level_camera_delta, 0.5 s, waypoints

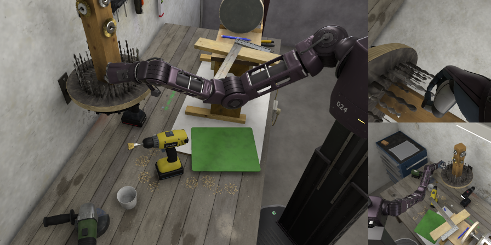R -234 576 788, -42 32 85, -90 2 -44, 1, tips 14 27 90, 16 43 91, 6 38 52, -8 36 47, -18 35 42. Camera 1875, 0 72 69, 100 0 0

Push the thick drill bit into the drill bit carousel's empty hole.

R501507500500500500499t500503499i501495496m500500500r500500500l500500500
